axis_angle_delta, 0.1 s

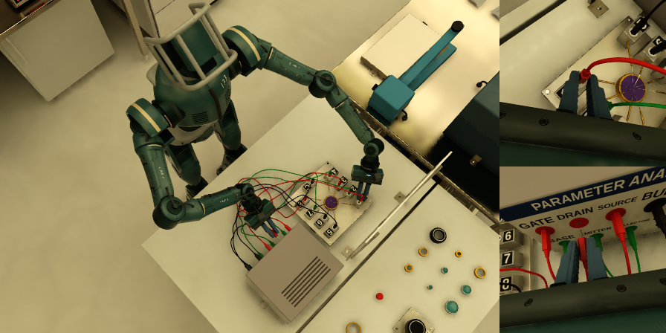R 555 -118 117, 75 1 -67, 0 -100 -1, 12. L 690 231 91, 39 -54 -74, -81 -59 0, 12. Base. Camera 786 -447 1783, -27 25 -93, 69 72 -1

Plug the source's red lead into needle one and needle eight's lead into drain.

right position: 0.7 0.1 0.0; rotation: 0.01 -0.79 -0.61 0.3; gripper: 0.0
left position: 0.0 0.0 -0.7; rotation: 0.75 0.66 0.05 0.4; gripper: 0.0
base: 0.0 0.0 0.0
